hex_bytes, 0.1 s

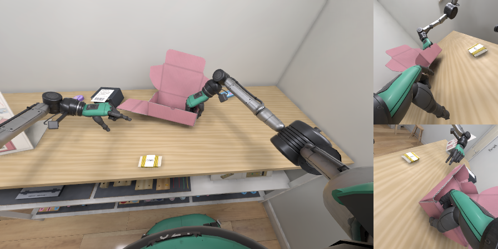R 39 437 447, -1 100 -1, -99 -1 -11, 9, tips 15 30 124, 15 63 125, 6 44 75, -10 40 66, -21 39 59. L -310 429 385, 36 93 9, -90 38 -22, 72, tips 15 12 123, 15 -105 123, 6 -44 75, -10 -40 66, -21 -39 60. Base. Head -8 43. Camera 488, 1 74 67, 100 -1 0

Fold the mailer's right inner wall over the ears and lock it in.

800800800800800800FFF8008008008008008008008008008008008008008008008008008008008008003F1800800800800800800800800800800800800800800800800800800800800
